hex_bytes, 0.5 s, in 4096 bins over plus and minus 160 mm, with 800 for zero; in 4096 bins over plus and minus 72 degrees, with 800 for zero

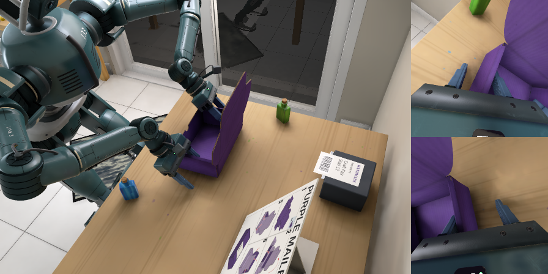R -103 820 592, 56 82 -12, -41 15 -90, 70. L -7 819 816, 63 71 -32, -15 -30 -94, 54. Base. Camera 852, -7 74 66, 100 9 0

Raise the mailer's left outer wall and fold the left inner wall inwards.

7D88088338008008005CD7D57F0827800800800833800800800
